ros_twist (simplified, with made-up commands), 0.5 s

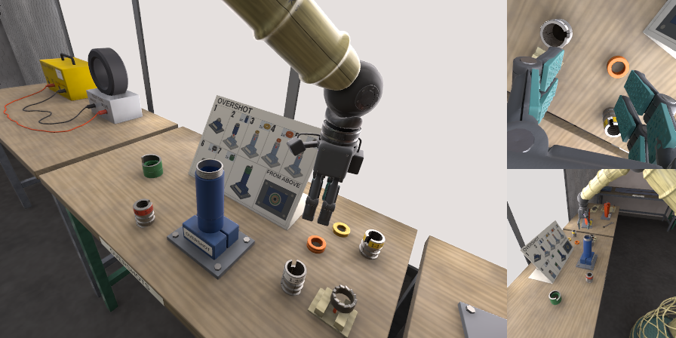R 641 -772 191, -1 1 -100, 99 -11 -1, 66. Camera 209 -712 520, 83 16 -53, 23 -97 7

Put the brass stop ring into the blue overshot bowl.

twist: {linear: {x: 0.163, y: -0.126, z: -0.114}, angular: {x: -0.01, y: 0.00, z: 0.12}}
gripper: {position: 0.066}
